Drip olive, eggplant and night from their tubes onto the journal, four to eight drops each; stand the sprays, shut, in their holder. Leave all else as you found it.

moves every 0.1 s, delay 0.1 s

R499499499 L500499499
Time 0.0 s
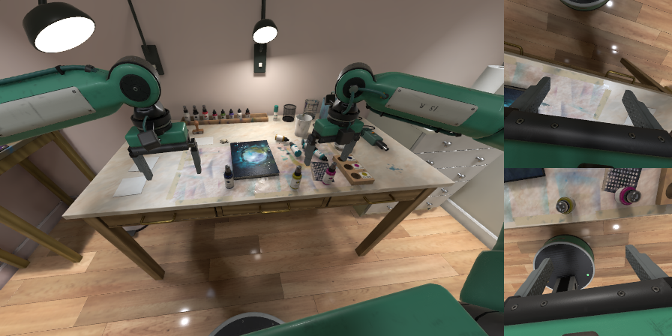C541 R555583350500600500598500520110e637541307 L450575329500600500402500480110e369536287

B504503500
B514510500
B526520499
B537528499
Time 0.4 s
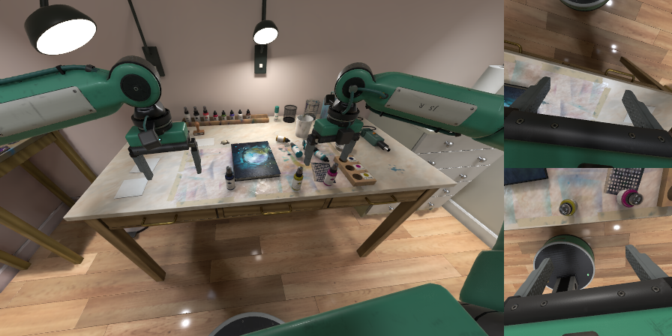C541 R555583351500600500598500520110e637541307 L450575330499600501402499480110e369536287

B544533499
R499499499 B546533499
B541530499
B532524499
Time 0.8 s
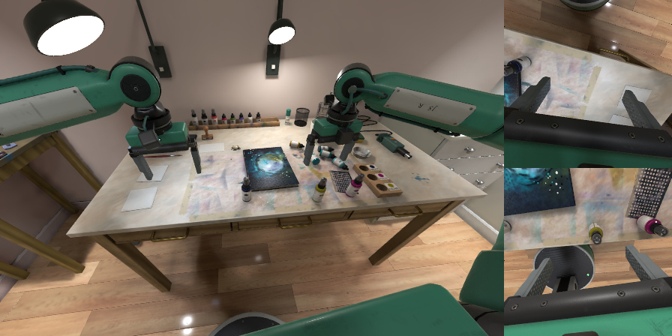C541 R555583350500600499598500520110e639541305 L450576329500600500402500480110e371536285

B520515500
hold
hold
hold
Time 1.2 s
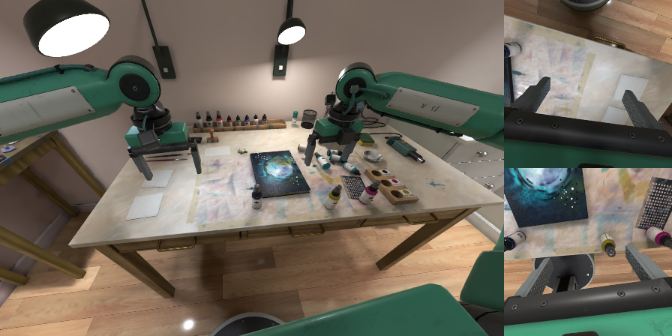C541 R555583350501600500598500520110e638541306 L450576328500600500402500480110e369535286

hold
hold
hold
hold
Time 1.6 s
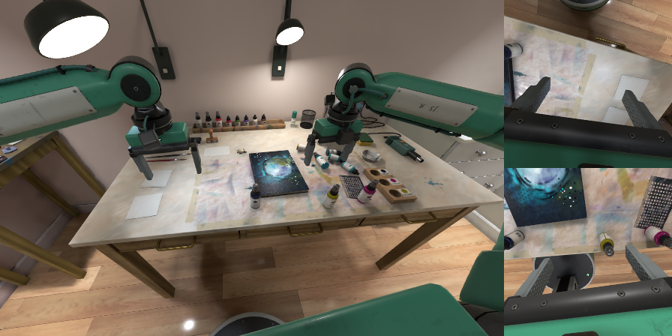C541 R555583350500600500598500520110e637541307 L450576329500600500402500480110e369536287

hold
hold
hold
R501501498500513500460 L505506505498495496462
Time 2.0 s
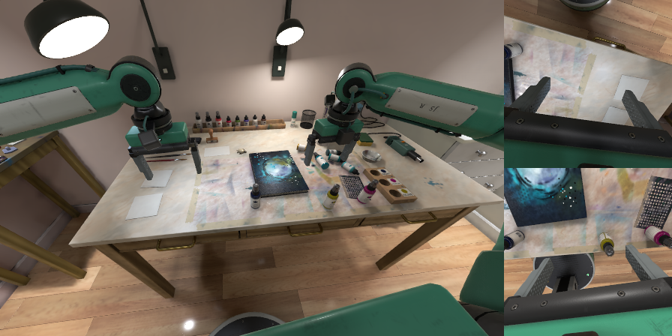C541 R555583350500600500598500520110e637541307 L450575329500600500402500480110e369536287

R503502497500527500460 L512513511496490491500
R504503497500541500460 L519520517493485486500
R504503496500549500461e503497495 L523522522492482483500
R504503496500554500500 L526522525491480481500
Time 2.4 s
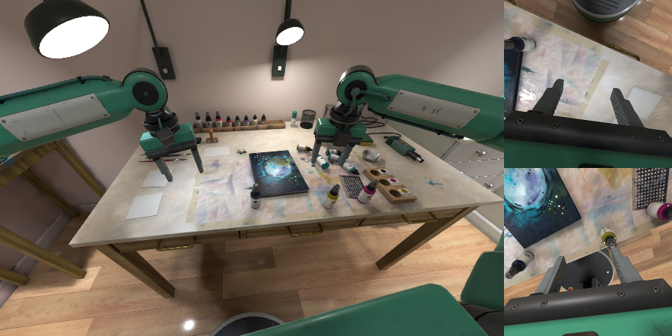C541 R556584350500600500597500477058e638542306 L456581335514599494407511465072e369541290

R504502496500555500500 L528518527491480480500
R504503496500555500500 L527512526491479480500
R504503496500554500500e503499496 L525507526491479480500
R504503496500554500500e503497495 L524502526491479480500
